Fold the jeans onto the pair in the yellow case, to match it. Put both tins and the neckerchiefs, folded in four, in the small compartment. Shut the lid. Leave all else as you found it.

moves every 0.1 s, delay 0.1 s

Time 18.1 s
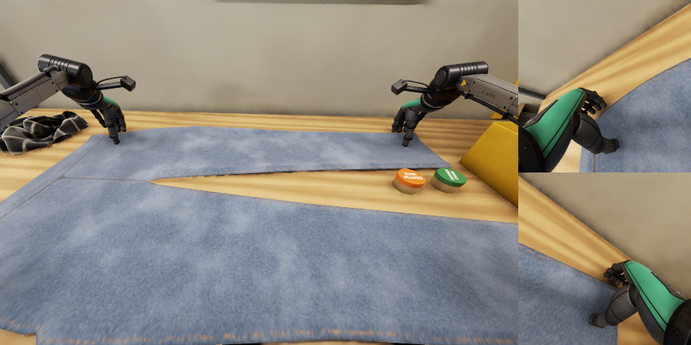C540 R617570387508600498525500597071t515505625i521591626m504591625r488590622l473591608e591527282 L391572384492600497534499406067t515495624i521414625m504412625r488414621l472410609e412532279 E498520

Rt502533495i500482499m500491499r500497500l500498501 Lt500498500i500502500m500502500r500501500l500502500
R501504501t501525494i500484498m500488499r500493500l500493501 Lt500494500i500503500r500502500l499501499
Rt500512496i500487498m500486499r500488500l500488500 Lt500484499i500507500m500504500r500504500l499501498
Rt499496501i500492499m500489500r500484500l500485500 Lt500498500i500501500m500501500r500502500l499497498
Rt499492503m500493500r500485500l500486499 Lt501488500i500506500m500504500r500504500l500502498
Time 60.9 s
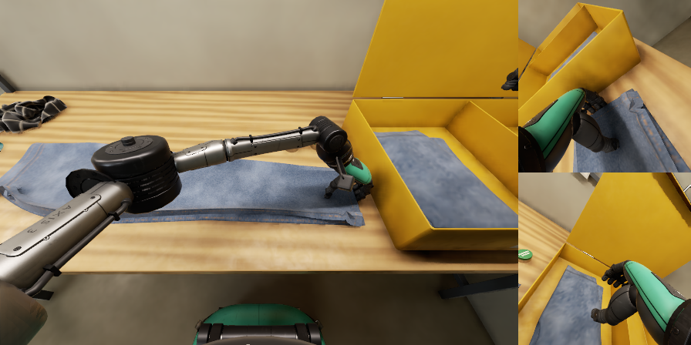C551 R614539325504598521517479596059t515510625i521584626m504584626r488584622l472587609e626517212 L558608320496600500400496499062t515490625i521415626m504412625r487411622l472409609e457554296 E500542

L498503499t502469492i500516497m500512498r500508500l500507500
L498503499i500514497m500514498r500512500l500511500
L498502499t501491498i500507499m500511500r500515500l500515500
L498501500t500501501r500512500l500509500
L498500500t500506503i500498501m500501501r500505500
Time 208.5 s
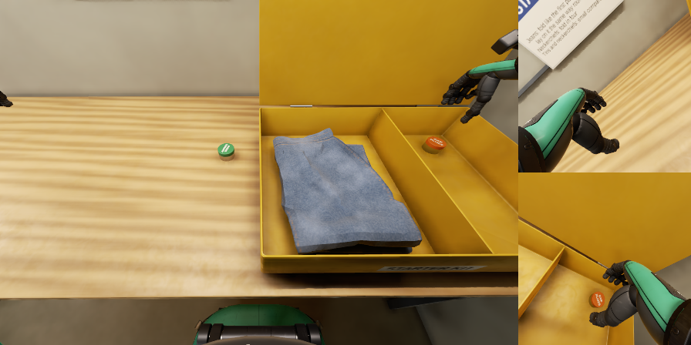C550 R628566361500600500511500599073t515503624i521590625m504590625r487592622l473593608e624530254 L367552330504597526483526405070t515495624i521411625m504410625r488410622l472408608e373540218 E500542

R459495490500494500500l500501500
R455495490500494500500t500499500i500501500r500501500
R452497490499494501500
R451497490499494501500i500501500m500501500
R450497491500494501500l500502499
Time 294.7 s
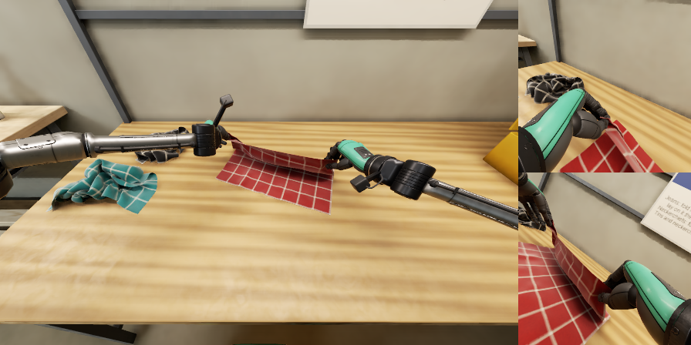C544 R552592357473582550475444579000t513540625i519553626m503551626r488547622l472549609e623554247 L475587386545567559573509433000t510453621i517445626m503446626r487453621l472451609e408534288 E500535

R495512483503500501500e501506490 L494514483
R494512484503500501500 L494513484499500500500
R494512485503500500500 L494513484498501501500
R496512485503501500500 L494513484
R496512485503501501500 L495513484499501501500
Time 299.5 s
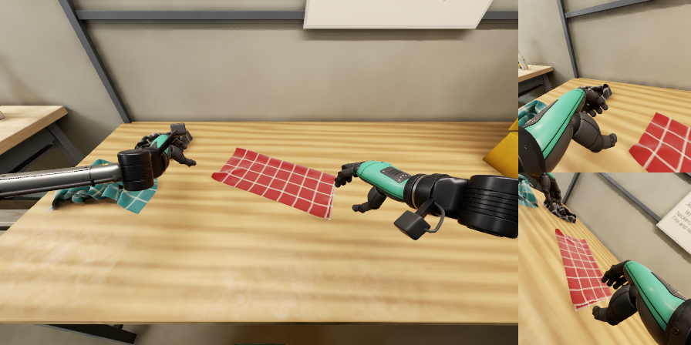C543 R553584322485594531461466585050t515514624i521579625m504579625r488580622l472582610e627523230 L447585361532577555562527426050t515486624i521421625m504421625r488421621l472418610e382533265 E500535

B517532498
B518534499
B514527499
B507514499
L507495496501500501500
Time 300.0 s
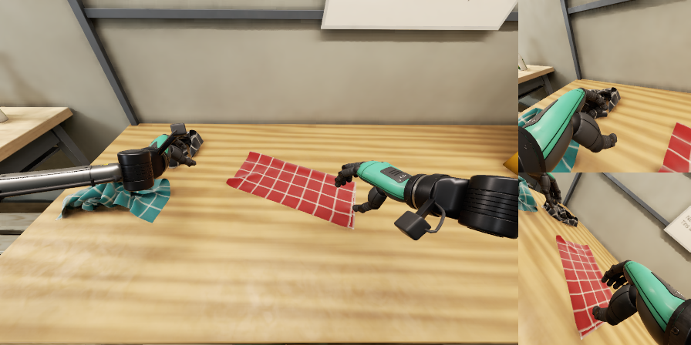C544 R554584322486594531460466585050t515514624i521579625m504579625r488580622l472582610e631522228 L448587361533577555562526426050t515486624i521421625m504421625r488421621l472418610e386533263 E500535

hold
hold
hold
hold
L500500500
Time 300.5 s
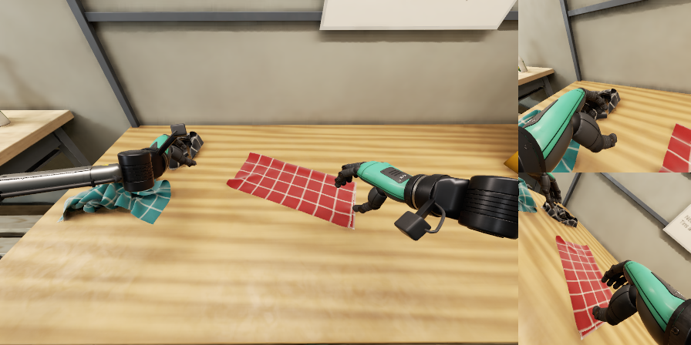C544 R553584322486594531461466585050t515514624i521579625m504579625r488580622l472582610e629522229 L447586361532577555562527426050t515486624i521421625m504421625r488421621l472418610e384533264 E500535

hold
hold
hold
R491500509499497499500i500501500m500501500 L498499500500501501500
R484500516498495498500 L498497499500502503500
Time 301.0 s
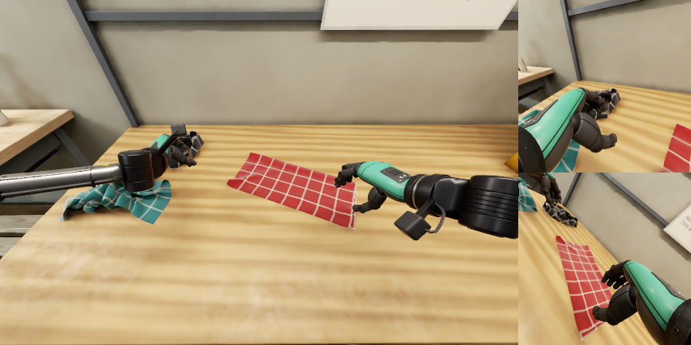C543 R553584322486594531460466585050t515514624i521579625m504579625r488580622l472582610e629527231 L447586361532577555562527426050t515486624i521421625m504421625r488421621l472418610e383533264 E500535

R483501519497494498500t500499500m500501500r500501500l500501500e493591518 L499496498500503504500
R479500521497492498500i500501500e481582528 L499496498501504504500
R472499523497490497500t500498500i500502500m500501500r500502500l500502500 L497495497501504505500
R469501523496490497500 L495496496500504505500
R469501524497490497500m500502500 L496495497500504505500
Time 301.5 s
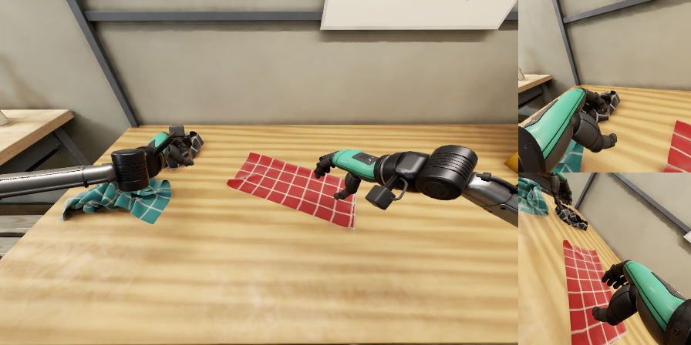C543 R541584333486596523447473580053t514513624i521581625m504581625r488581622l472584610e619565248 L446583360529579554555533423050t515486624i521421625m504421625r488421621l472418610e382532262 E500535

R471501524497490497500r500501500 L498495496500504505500
R472501524497490498500t501499500i500501500r500501500l500501500 L498494495501504505500
R473501523497490498500m500501500r500501500 L498494495501504505500
R472502523497491497500t500498500i500502500m500501500r500502500l500501500 L497495496500504505500
R472502523497491497500i500501500 L497495496500504505500
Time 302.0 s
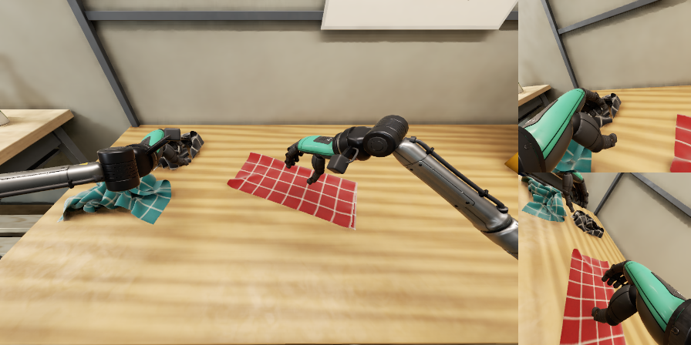C543 R526585346488598513431482570056t515512624i521582625m504582625r488583622l472585610e602571268 L445581358526581553545538419050t515486624i521421625m504421625r488421621l472418610e380532258 E500535

R472503522497491497500r500501500 L497494495500505505500
R473504521497491497500 L498493495498506507500
R472506521498492497500 L498493495495507509500
R472509521498493496500 L498493495493508510500
R472511521498493496500 L497493495493508510500
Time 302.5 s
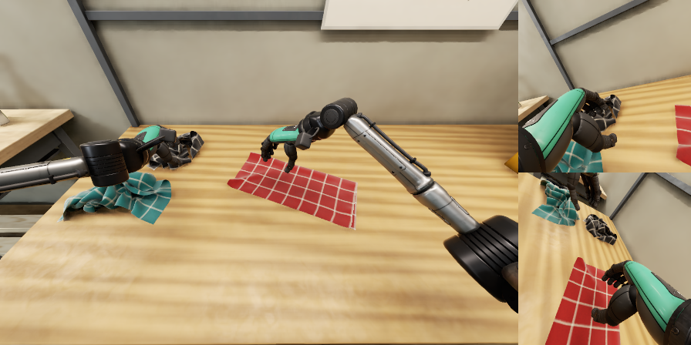C543 R511588358493600506420491559058t515510624i521583625m504583625r487584622l472585610e584569283 L443578355520586546531539413050t515486624i521421625m504421625r488421621l472418610e378530254 E500535

R472514520498493496500 L497493494494508510500
R473517520498493496500 L498493494494508510500
R473518520498493496500 L498493494493507510500
R473519520499493496500 L498493494493507511500e500490501
R473521519499493496500 L498493493493508511500e501490500
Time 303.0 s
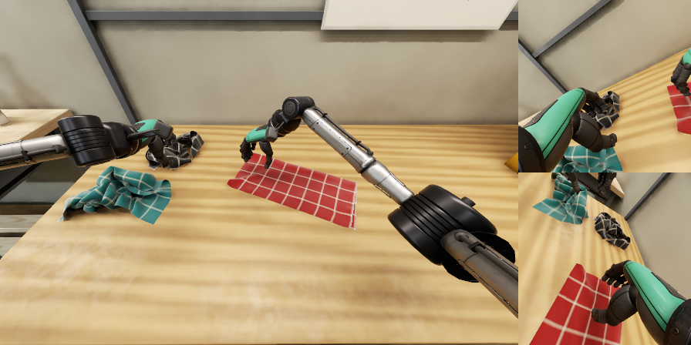C544 R496596368500600499412501547058t515510624i521583625m504583625r487584622l472585610e563562293 L441575351508594533511532406050t515486624i521421625m504421625r488421621l472418610e378526253 E500535

R476519517499494496500 L498494493494507509500e500492499
R485512510499497497500 L498496496496504505500
R495504504500499499500
hold
hold
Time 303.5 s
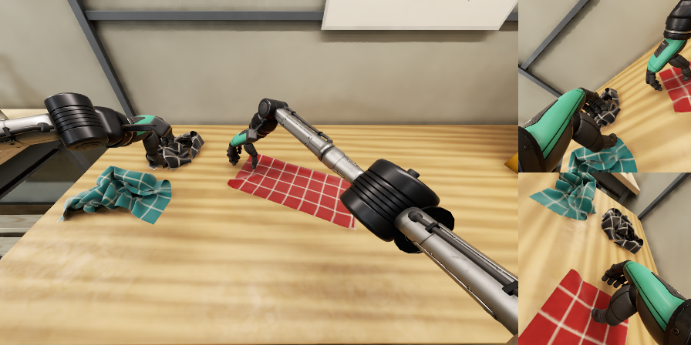C543 R488603374506600497409506540058t515510624i521583625m504583625r487584622l472585610e548556295 L440573349500597526500526403050t515486624i521421625m504421625r488421621l472418610e379524253 E500535

R500504501
R499508501501500501500
R499510501e501501500
R501510502e500498501
R501509502e498498500
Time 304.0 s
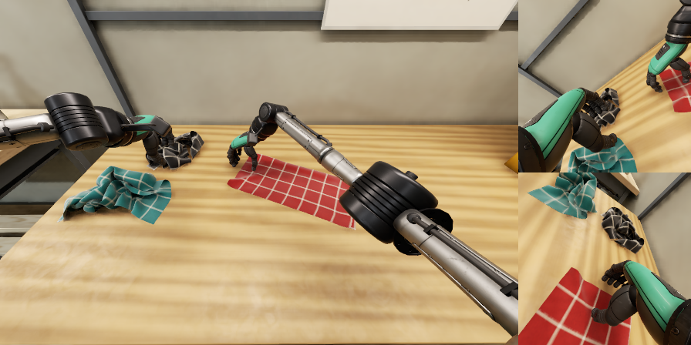C544 R488606375505600498409505540058t515510624i521583625m504583625r487584622l472585610e548556295 L440573349500597526500525403050t515486624i521421625m504421625r488421621l472418610e379524253 E500535

R499508501e497500499
R499505501e498499498
hold
hold
hold
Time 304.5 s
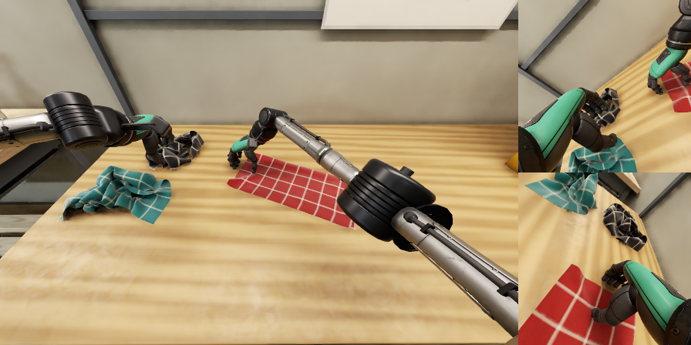C544 R488609376504600498409505540058t515510624i521583625m504583625r487584622l472585610e546555295 L440573349500597526500526403050t515486624i521421625m504421625r488421621l472418610e378524253 E500535

R500501500
R500503500
Rm500501500
hold
R501502500500500500500
Rm500502501 L500500500
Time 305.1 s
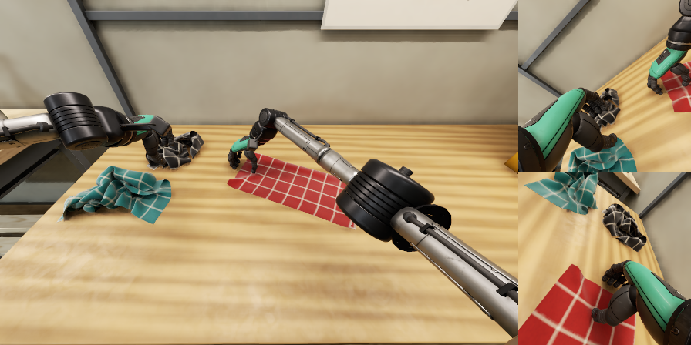C543 R488609376504600499409504540057t515510624i521583625m504582625r487584622l472585610e546555295 L440573349500597526500526403050t515486624i521421625m504421625r488421621l472418610e378524253 E500535

hold
Rt500503500i500498500m500499500r500497500l500499500
R502503499500501501500t500506500i500497500l500498500
R504503498500501502500t501511500i500495500m500498500r500495500l500495500
R505502498500500501500t501516499i500491500m500496500
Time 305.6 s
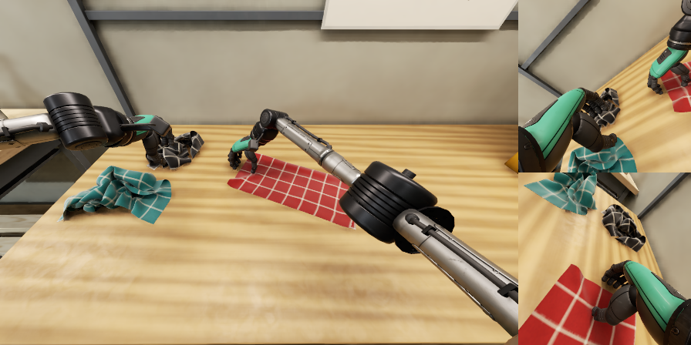C544 R488609375502600499409502541051t515516624i521581625m504582625r488581622l472583610e549557295 L440573349500597526500526403050t515486624i521421625m504421625r488421621l472418610e379524253 E500535

R505502498t501515498i500490499m500494500r500495500l500495500
R503502498t501516497i499489499m500492500r500494500l500494500
R503502498t500508498i499492499m500493499r500492500l500493500
R504501498t500506499i500494500m500493500r500493500l500493500
R504501498t499489503i501502501m500499501r500498500l500500499
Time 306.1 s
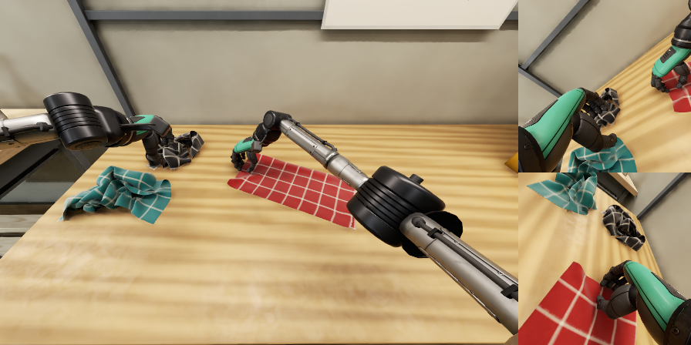C544 R490609375502600499409502541020t516535621i520567624m504572624r488571622l472573610e552559294 L440573349500597526500526403050t515486624i521421625m504421625r488421621l472418610e379524253 E500535

R503501498t499490503m500502501r500498500l500498500
R503501498t499493502i500500501m500499501r500498500l500498500
R503501498m500496501
R504502499t500503500i500496500m500495500r500496500l500496500
R504502499i500496500m500495500
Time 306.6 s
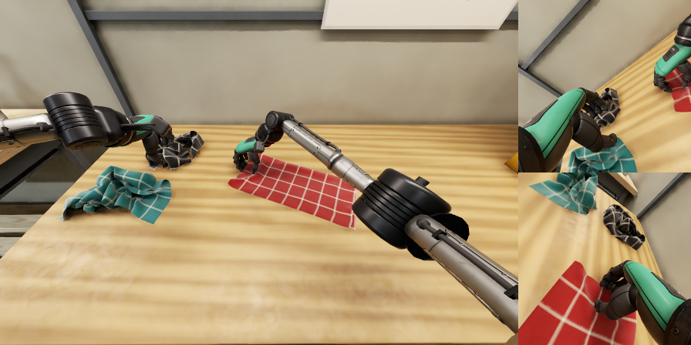C544 R491609374502600500409502541027t515527624i521568626m504570625r488568622l472570609e554560294 L440573349500597526500526403050t515486624i521421625m504421625r488421621l472418610e379524253 E500535

R504502498m500499500r500495500l500495500
R504502498t501510497i500493498m500497499r500496500l500495500
R504502499t501518494i499488496m500495498r500496500
R504502499t501519494i499488497m500494498
R503501498t501512496i500493498
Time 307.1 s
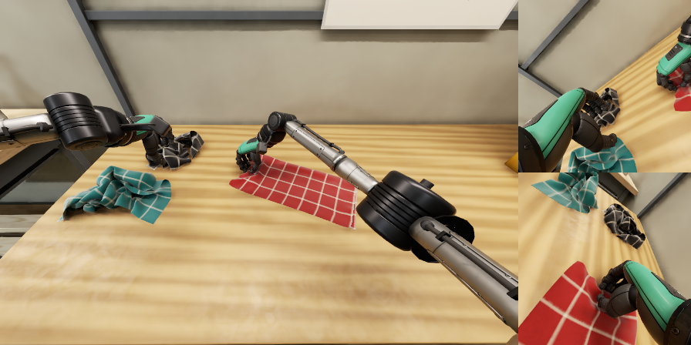C544 R493610373502600499409502541004t516542620i520558623m504564624r488562622l472564609e556561294 L440573349500597526500526403050t515486624i521421625m504421625r488421621l472418610e378524253 E500535

R503500498t501507498i500495499m500497500r500498500l501498500
R503500499t501506498i500494499m500497500r500498500l501497500
R503500499t501507498r500497500e505498500
R503501499i500493498m500497499l500497500
R502501499t501508497i500492497m500497499r500497500
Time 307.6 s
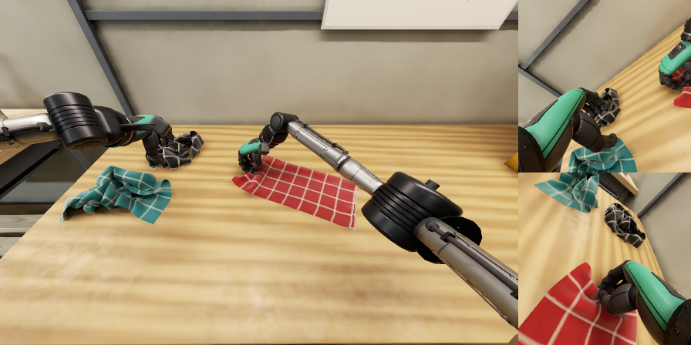C543 R495610373502600499409502541000t516545620i521558624m504560624r488558622l473560609e559561294 L440573349500597526500526403050t515486624i521421625m504421625r488421621l472418610e378524253 E500535

Rt501509497m500497499l500498500
Ri499491497m500498500r500498500
Rl500499500
Rm500498500r500499500l500499500
Rt501509497i500490497r500499500l500498500
Rr500499500
Rt501510496i499489496m500498499r500499500
Rm500497500r500498500l500499500
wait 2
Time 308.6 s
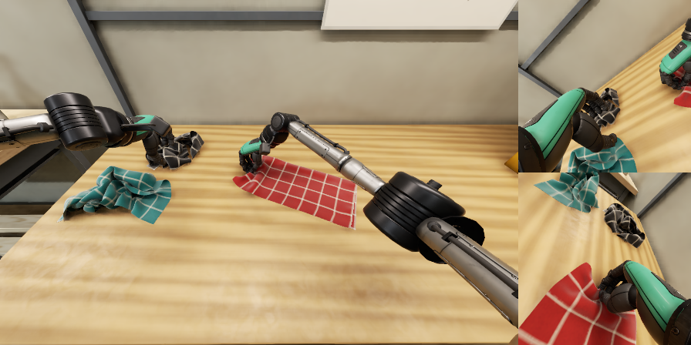C543 R495609373502600499409502541000t515546621i521558625m504556624r488553622l473556609e559561294 L440573349500597526500526403050t515486624i521421625m504421625r488421621l472418610e378524253 E500535

Rt502510496i500488496l500499500
R500501500
R499498500
R498494501t502511496i499488496m500497499r500499500l500499500
R498491501
R498490501i499487496
R498490501t502512495m501497499r500499500l500499500
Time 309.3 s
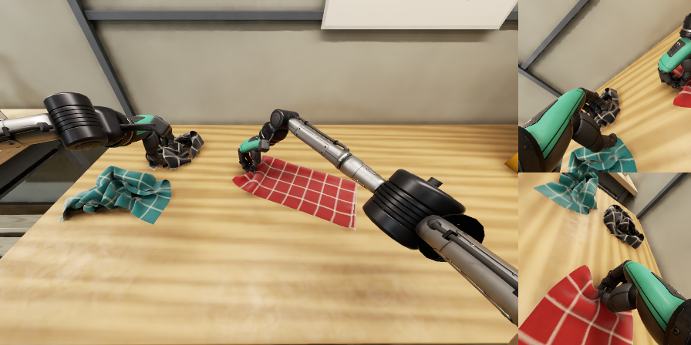C544 R494607373502600499409502541000t516546622i521558626m504555624r488552622l472554609e558559294 L440573349500597526500526403050t515486624i521421625m504421625r488421621l472418610e378524253 E500535

R497491501
R498491501i499487495r500499500l500499500
R498492501t501513494m500497498r500499500
R499494500
hold
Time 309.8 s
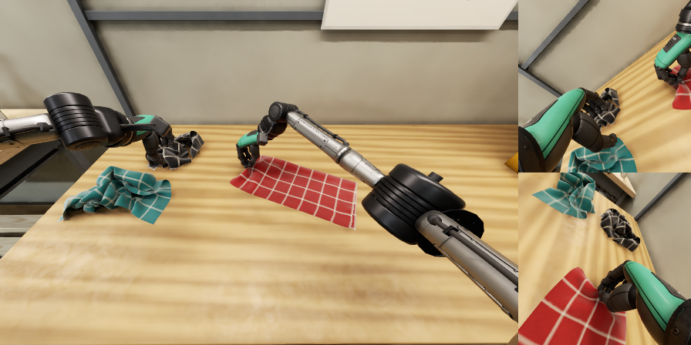C544 R493603373502600499409502541000t516546622i521557626m504555624r488551622l472553609e557557295 L440573349500597526500526403050t515486624i521421625m504421625r488421621l472418610e378524253 E500535

R500499500
hold
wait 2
R497502501
R493505502
R493505503
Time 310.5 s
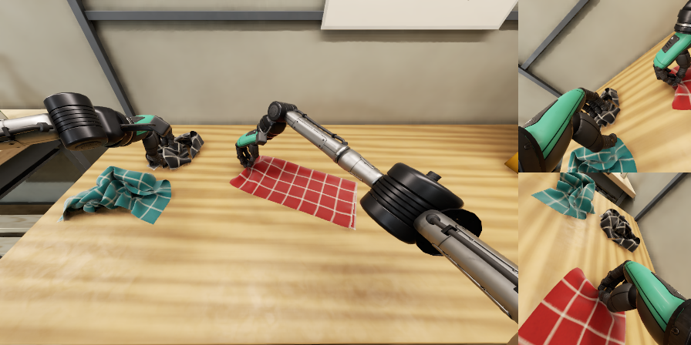C544 R491603374502600499409502540000t516546622i521557626m504555624r488551622l472553609e555557295 L440573349500597526500526403050t515486624i521421625m504421625r488421621l472418610e378524253 E500535

R495503502i499487495m500497499
R497501501t501508497i499490496m500498499r500502500l500501500
Rt500498501i499496499m500501501r500505500l500505500
Rt499491502i500501499m500503501r500507500l500507500
Rt499489502m500504501r500506500
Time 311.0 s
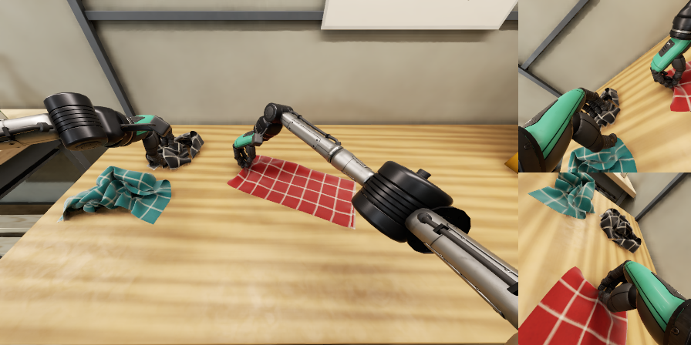C544 R490604375502600499409502541000t515543623i521557626m504556625r488555622l472557609e553556295 L440573349500597526500526403050t515486624i521421625m504421625r488421621l472418610e378524253 E500535

Rt500490502i500502500
Ri500503500m500503500r500503500l500503500
Rt500496500i500504500m500504500r500504500l500505500
Rr500504500
R500499500
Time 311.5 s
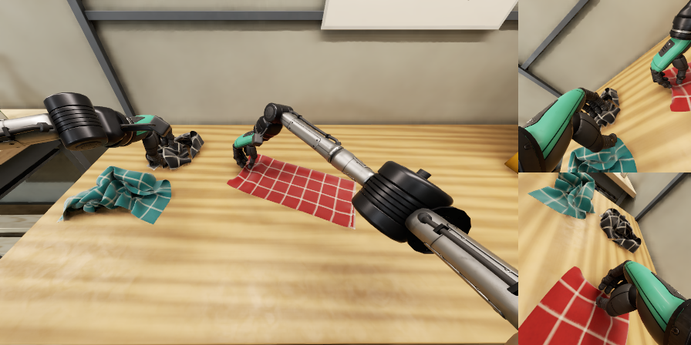C544 R490604375502600499409502541014t515532624i521561625m504562625r488562622l472564609e553556295 L440573349500597526500526403050t515486624i521421625m504421625r488421621l472418610e378524253 E500535

Rt500497500i500503500m500502500r500503500l500503500
Rt500496500i500505500m500504500r500504500l500504500
R500499499
hold
R501499500t500497500i500503500m500503500r500503500l500503500
Rt500496500i500504500m500504500r500504500l500504500
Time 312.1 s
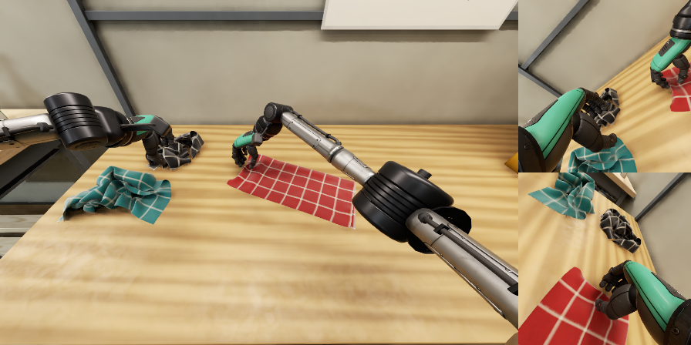C544 R490604375502600499409502541023t515528624i521566625m504566625r488567622l472569609e553556295 L440573349500597526500526403050t515486624i521421625m504421625r488421621l472418610e378524253 E500535

R500498500i500503500m500503500r500503500l500503500
R500498499t500494500i500505500m500506500r500506500l500506500
R501498499501500501500t500497500i500503500m500503500r500503500l500503500
R502499499t500492500i500507500m500507500r500507500l500507500
R502499499t500497500i500502500m500502500r500502500l500502500
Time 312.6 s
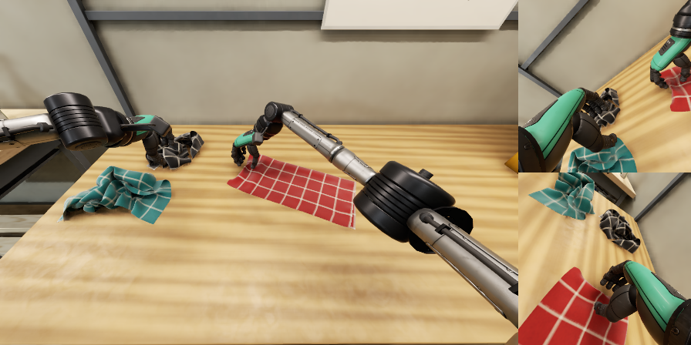C544 R490603375501600500409501541036t515522624i521573625m504573625r488573622l472575610e555557295 L440573349500597526500526403050t515486624i521421625m504421625r488421621l472418610e379524253 E500535

R501498499t500493500i500507500m500507500r500507500l500507500
R502498499t500498500i500502500m500502500r500502500l500502500
R502498499t501493500i500507500m500507500r500507500l500507500
R503498499t501498500i500502500m500502500r500502500l500501500
R503498499t500493500i500507500m500507500r500507500l501506500
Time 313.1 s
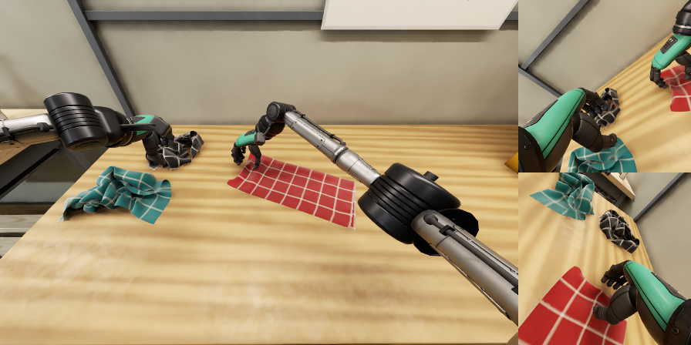C544 R491603374501600500409501541051t515514624i521580625m504580625r488581622l472584610e556557295 L440573349500597526500526403050t515486624i521421625m504421625r488421621l472418610e378524253 E500535

R503498499t500498500i500501500m500501500r500501500l501501500
R502498498500500501500t500493500i500506500m500506500r500506500l500506499
R503498498t500498500i500501500m500501500r500501500l500501499
R504498499t500493500i500507500m500507500r500507500l500506498
R503498499t500490500i500510500m500510500r500511500l500509497
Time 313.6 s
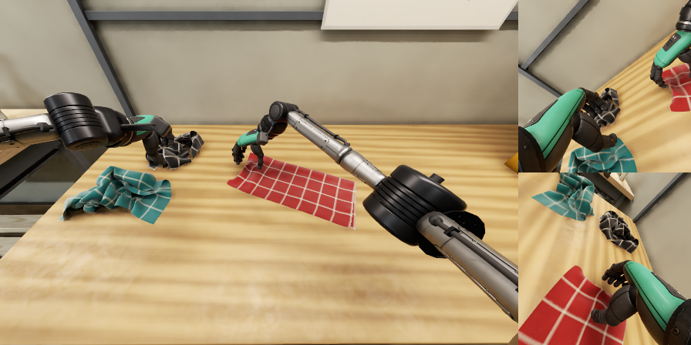C544 R493602373500600500409500541063t515508624i521586625m504586625r487586622l472588609e559558294 L440573349500597526500526403050t515486624i521421625m504421625r488421621l472418610e378524253 E500535

Rt500490500i500510500m500510500
hold
hold
hold
R500504500r500499500
R499508501t500501500i500499500m500499500l500499500
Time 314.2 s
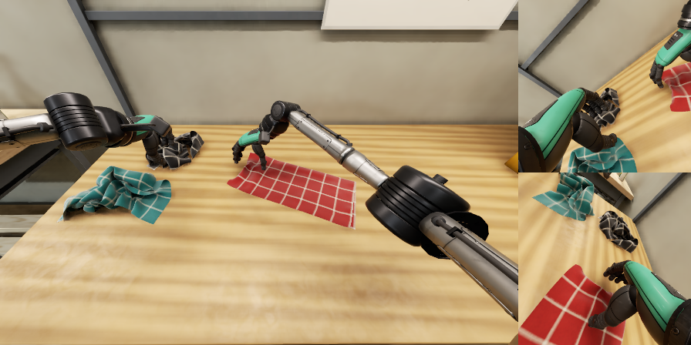C544 R493602373500600500409500541084t515497624i521596625m504596625r487597622l472597606e559558294 L440573349500597526500526403050t515486624i521421625m504421625r488421621l472418610e378524253 E500535

R498510501
R497509501t500502500m501500500r500499500l500501500
R499508501t500501500m500499500l500498501
R499507501t500501500i500499500m500499500r500499500
R499506501l500499501
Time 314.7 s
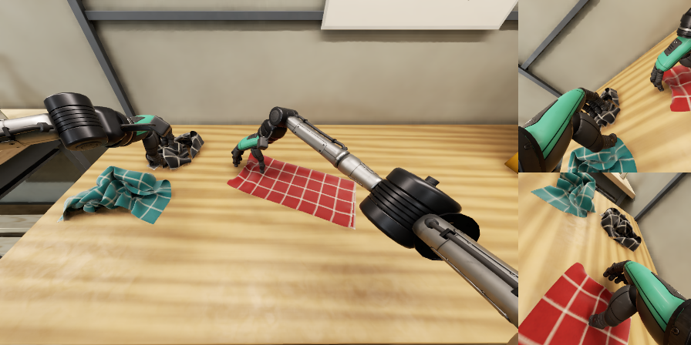C544 R493607374500600500409500541081t515499624i521595625m504595625r487596622l472596607e556559294 L440573349500597526500526403050t515486624i521421625m504421625r488421621l472418610e379524253 E500535

R499505500l500500501
R500505500l500501500
R500505500
R500504500
hold
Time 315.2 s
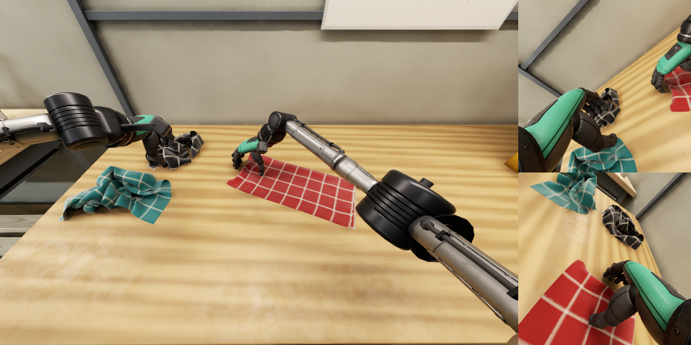C544 R492609374500600500409500541080t515499624i521594625m504594625r487595622l472596607e555560294 L440573349500597526500526403050t515486624i521421625m504421625r488421621l472418610e378524253 E500535

R501503499
hold
hold
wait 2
R501503500500500500500
R501503500500500501500
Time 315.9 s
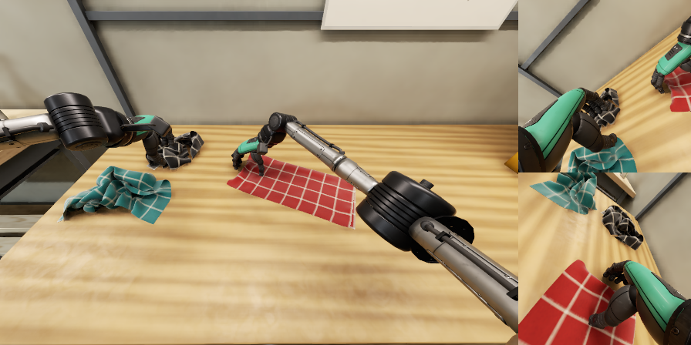C543 R492610374499600501409499541080t515499624i521594625m504594625r487595622l472596607e556561294 L440573349500597526500526403050t515486624i521421625m504421625r488421621l472418610e378524253 E500535

R501504499500500502500
R501504499501500502500
hold
R501505500500500501500
Rt501501501
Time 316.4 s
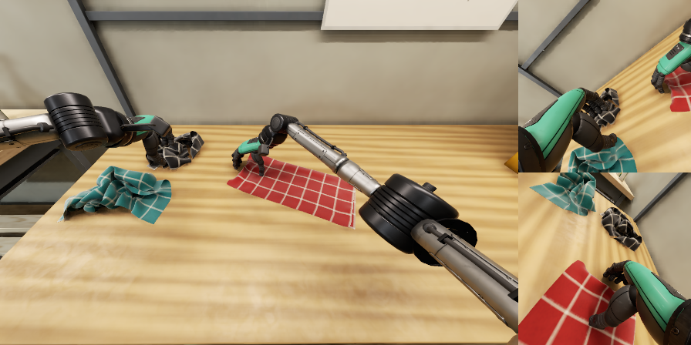C543 R492609374498600502409497540081t514499624i521594625m504595625r487595622l472596607e557562294 L440573349500597526500526403050t515486624i521421625m504421625r488421621l472418610e378524253 E500535

hold
R502505500t501504501i500497500m500497500r500498500l500499500
R503505499t501506501m500499500r500494500l500495502
R503505499499500500500t500501500m500498500r500498500l500501500
R503505499t500503500i500497500m500496500r500497500l500497501
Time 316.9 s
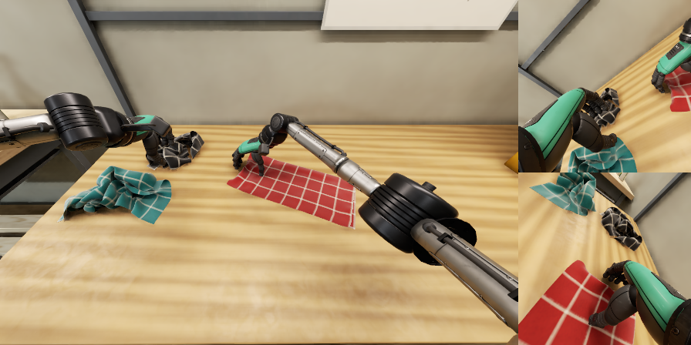C543 R492609374498600501409497540077t515501625i521592625m504593625r488591622l472593608e557561294 L440573349500597526500526403050t515486624i521421625m504421625r488421621l472418610e378524253 E500535

R503505499i500495500m500495500r500496500l501495501
R504504498t500503500m500495500
R505504498t500503500i500495500m500495500r500495500l500497500
R505504499t501503500m500496500l499500499
R505504499t501503500i500495500m500495500r500495500l499501499
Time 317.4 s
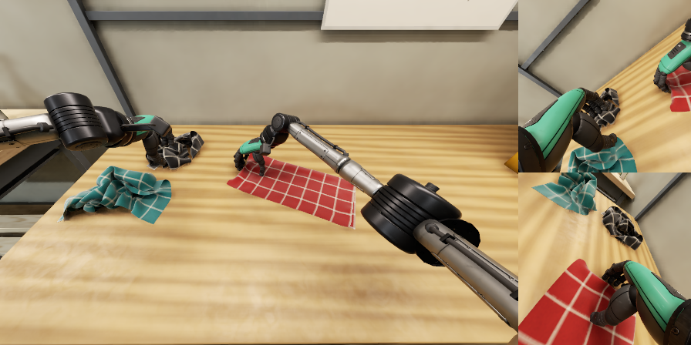C543 R494609374498600501409498540065t514506625i521586625m504586625r488586622l474584611e559562293 L440573349500597526500526403050t515486624i521421625m504421625r488421621l472418610e378524253 E500535

R504505499501500501500t500504500m500496500l499502499
R504505498t500504500i500495500m500495500r500495500l499503498
R504505498t500504500m500496500l499504498
R504505499t500505500i500495500m500495500r500495500l499508498
R504505499t500505500
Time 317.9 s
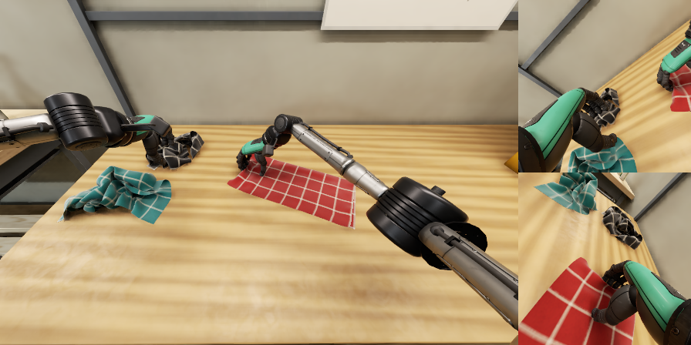C543 R495609373498600502409498540053t515511624i521580625m504579625r488580622l474583611e561563293 L440573349500597526500526403050t515486624i521421625m504421625r488421621l472418610e378524253 E500535

R504505498t500505500i500495500m500495500r500495500
R504505498500500502500t500505500
R504505499t500504500i500495500m500495500r500495500
R504505499t500504500
R504505499t500504500i500496500m500495500r500495500
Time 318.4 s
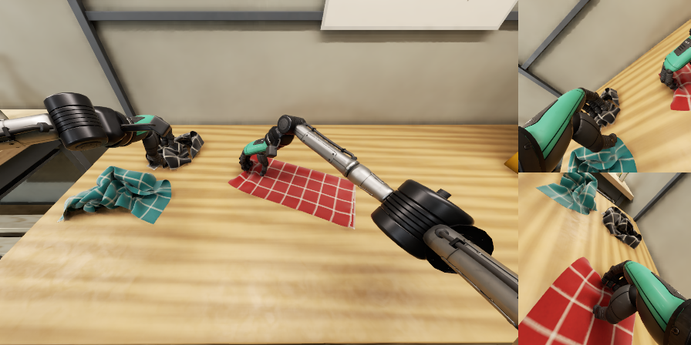C543 R497609372497600502409497540040t515518624i521573625m504573625r488573622l473590609e563564292 L440573349500597526500526403050t515486624i521421625m504421625r488421621l472418610e378524253 E500535

R504505499500500501500i500496500
R503505499t500503500
R502505499
R502505499500500501500t500502501e505500499
Rt500502501
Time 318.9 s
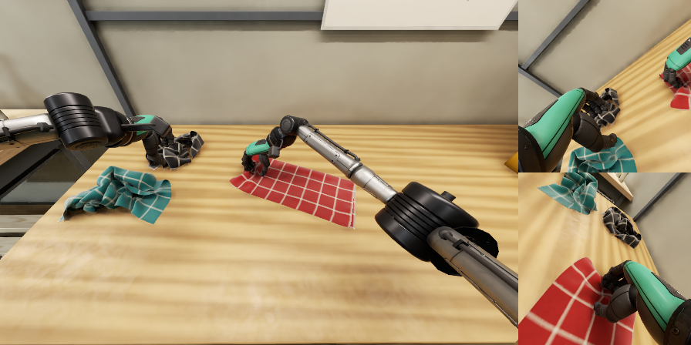C543 R498609372496600502409496540031t515522624i521568625m504568625r488569622l473590609e565564292 L440573349500597526500526403050t515486624i521421625m504421625r488421621l472418610e378524253 E500535

Rt500502501
R500505500t500503500i500498500m500498500r500496500
Rt501511498i500493499m500495499r500493500
Rt501512497l500499500
R499504501501500502500t500507498i500498499m500499499r500499500l500495501
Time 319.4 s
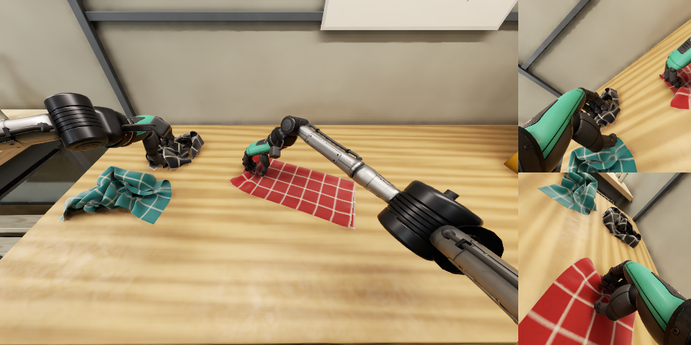C543 R498609372496600502409496540022t515528624i521564625m504565625r488564622l473590609e565564292 L440573349500597526500526403050t515486624i521421625m504421625r488421621l472418610e378524253 E500535

R497502501501500503500t500495501i500506501m500505501r500505500l500490501
R497501501t499488502i500511501m500509501r500510500l499491500
R497501501t499489502i500507501m500506501r500507500l500490499
R498502501t500485502i500508500m500507500r500508500l500499499
R498503501i500503500m500503500r500503500l500499500
